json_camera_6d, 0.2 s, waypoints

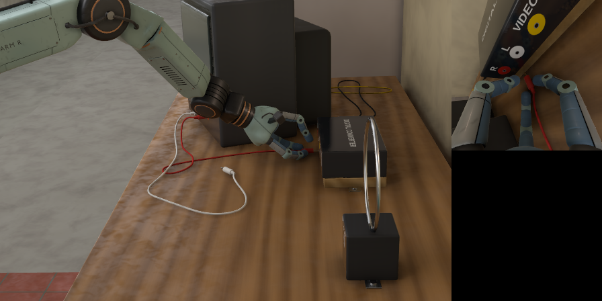R 179 -11 1553, 85 43 30, -50 84 22, 26, tips 0 -22 147, 19 9 146, -19 9 146. Base. Camera 569, -6 -93 -35
{"arm": {"position": [0.179, -0.011, 1.553], "rotation": [0.157, 0.339, -0.927, -0.502, 0.837, 0.221], "gripper": 0.026, "thumb": [0.000, -0.022, 0.147], "index": [0.019, 0.009, 0.146], "middle": [-0.019, 0.009, 0.146]}, "base": [0.000, 0.000, 0.000]}

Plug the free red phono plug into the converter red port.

{"arm": {"position": [0.180, -0.005, 1.555], "rotation": [0.158, 0.340, -0.927, -0.503, 0.836, 0.220], "gripper": 0.025, "thumb": [0.000, -0.016, 0.147], "index": [0.014, 0.009, 0.147], "middle": [-0.014, 0.009, 0.147]}, "base": [0.000, 0.000, 0.000]}
